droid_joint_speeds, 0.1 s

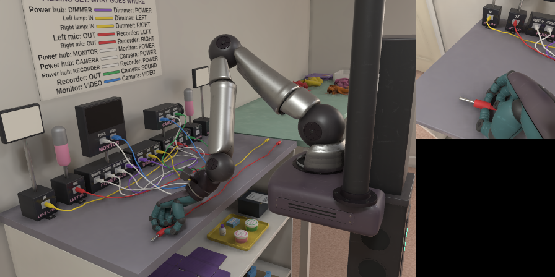R joints 6 58 47 133 25 -52 -7, 386 280 -4, 1 50 -87, 100 -2 0, 1, tips 18 35 105, 19 58 107, 6 43 71, -10 40 63, -21 39 57. Torso joints 622. Base. Camera -188 905 519, 53 -80 -30, -84 -54 -5

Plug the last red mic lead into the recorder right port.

[0.04, -0.11, 0.05, 0.03, 0.07, 0.07, -0.02, 1.00, 0.000, -0.019, 0.006, -0.004, 0.010, 0.007, 0.000, 0.000, 0.000, 0.000, 0.000, 0.000, 0.002, 0.000, -0.009, 0.000, 0.000, 0.000, 0.00]
